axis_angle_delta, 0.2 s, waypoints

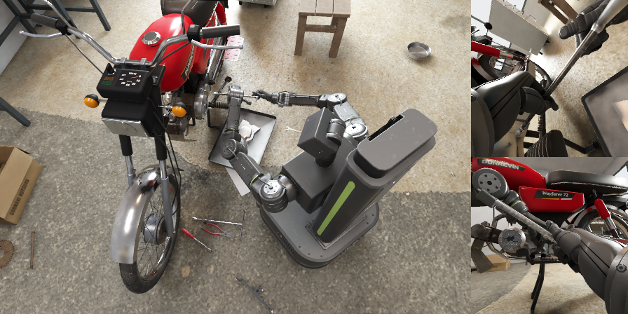R 648 -98 258, 24 92 -31, 71 4 70, 0, tips 53 82 66, 19 38 47, 4 39 51, -11 36 40, -24 38 43. L 712 -34 276, 29 12 -95, -71 69 -13, 0, tips 10 -44 100, 17 -27 98, 5 -38 50, -8 -36 47, -19 -35 43. Base. Camera -215 487 1551, 43 -22 -88, -57 -82 -7

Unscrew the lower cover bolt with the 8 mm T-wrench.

right position: 1.8 0.1 -1.7; rotation: -0.89 -0.45 -0.04 2.0; thumb: 0.1 -0.1 0.1; index: 0.0 0.3 0.0; middle: 0.0 0.2 -0.4; ring: 0.0 0.2 -0.1; little: 0.0 0.1 -0.1
left position: 1.5 0.3 -1.6; rotation: 0.69 0.70 -0.15 3.3; gripper: 0.0; thumb: 1.4 -3.8 -3.5; index: 0.7 2.6 -2.7; middle: 0.0 0.1 0.3; ring: 0.0 0.0 0.0; little: 0.0 0.0 0.0
base: 0.0 0.0 0.0
